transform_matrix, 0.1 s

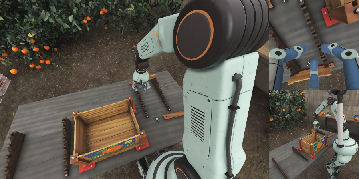R 440 9 187, -4 -4 -100, 80 60 -6, 32, tips 0 -24 147, 21 12 147, -21 12 146. Base. Head -18 52. Camera 43 186 721, 59 -20 -79, -32 -95 0
matrix: -0.602 0.797 -0.042 0.440 0.798 0.601 -0.037 0.009 -0.005 -0.056 -0.998 0.187; gripper: 0.032; thumb: 0.000 -0.024 0.147; index: 0.021 0.012 0.147; middle: -0.021 0.012 0.146
base: 0.000 0.000 0.000
head: -0.322 0.905

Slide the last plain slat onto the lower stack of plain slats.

matrix: -0.420 0.907 -0.044 0.492 0.908 0.419 -0.028 -0.023 -0.007 -0.052 -0.999 0.178
head: -0.321 0.905
